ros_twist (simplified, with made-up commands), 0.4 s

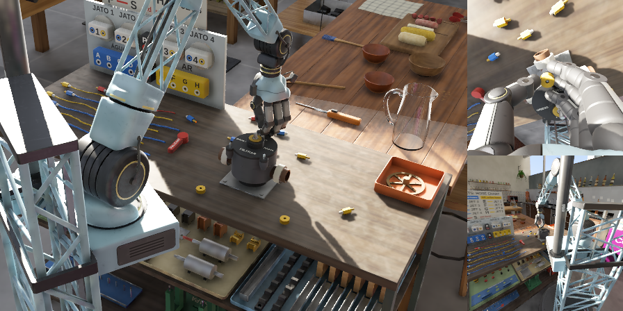R 644 258 971, 0 0 -100, 7 -100 0, 22, tips 0 -19 176, 30 11 176, 0 25 179, -30 11 175. Base. Camera -321 -1158 2010, 43 71 -56, 87 -50 4

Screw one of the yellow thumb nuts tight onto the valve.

twist: {linear: {x: 0.000, y: 0.001, z: 0.001}, angular: {x: 0.00, y: 0.00, z: -0.08}}
gripper: {position: 0.006}
thumb: {thumb_x: 0.000, thumb_y: 0.000, thumb_z: 0.000}
index: {index_x: 0.000, index_y: 0.000, index_z: 0.000}
middle: {middle_x: 0.000, middle_y: 0.000, middle_z: 0.000}
ring: {ring_x: 0.000, ring_y: 0.000, ring_z: 0.000}
cmd_vel: {linear: {x: 0.000, y: 0.000}, angular: {z: 0.000}}
